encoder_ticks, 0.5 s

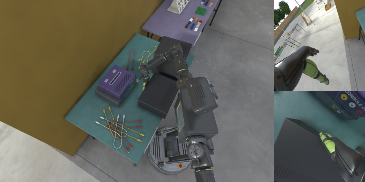R joints 49 90 -75 110 97 -76 52, 244 -386 118, -67 49 -55, 45 -32 -83, 31, tips 54 104 76, 27 144 97, 4 154 101, -18 145 97, -41 125 82. L joints 53 96 -22 91 96 -84 -1, 392 539 441, 0 0 -100, -100 0 0, 96, tips 15 12 123, 21 -106 124, 4 -106 125, -13 -107 122, -28 -104 102. Torso joints 453. Base. Camera 379 384 1391, 0 -51 -86, -100 0 0
2600,3070,1197,3297,3151,1183,2644,31,54,104,76,27,144,97,4,154,101,-18,145,97,-41,125,82,2655,3143,1798,3087,3140,1091,2038,96,15,12,123,21,-106,124,4,-106,125,-13,-107,122,-28,-104,102,453,0,0,2048

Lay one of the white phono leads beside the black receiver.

2586,3094,1182,3346,3160,1200,2675,34,58,100,78,27,144,96,4,155,100,-19,139,104,-42,105,99,2656,3151,1789,3087,3149,1100,2033,96,15,12,123,21,-106,124,4,-106,125,-13,-107,122,-28,-104,102,454,0,0,2048
